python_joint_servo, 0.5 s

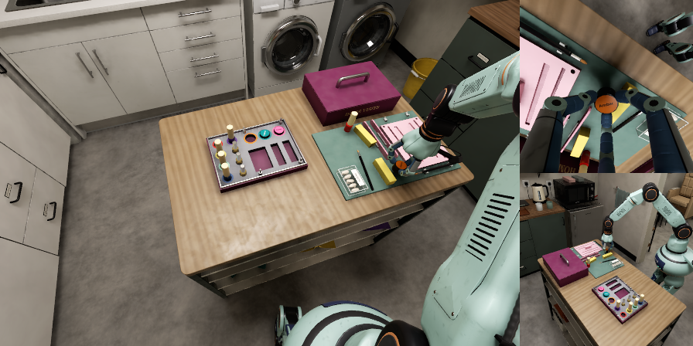R joints 18 40 95 3 40 -136, 508 -172 61, 1 0 -100, -43 90 0, 31, tips 0 -23 146, 20 11 146, -20 12 146. Torso joints 313. Base. Head 7 59. Camera 37 218 701, 52 6 -85, 12 -99 0
arm.servo_j([0.321, 0.703, 1.651, 0.046, 0.701, -2.374])
arm.gripper.move(0.031)
arm.move_thumb(0.000, -0.023, 0.146)
arm.move_index(0.020, 0.011, 0.146)
arm.move_middle(-0.020, 0.012, 0.146)
torso.move(0.313)
base.move(0.000, 0.000, 0.000)
head.move(0.124, 1.024)

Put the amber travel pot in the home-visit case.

arm.servo_j([0.124, 0.639, 1.665, 0.021, 0.755, -2.241])
arm.gripper.move(0.016)
arm.move_thumb(0.000, -0.014, 0.142)
arm.move_index(0.010, 0.005, 0.141)
arm.move_middle(-0.009, 0.005, 0.141)
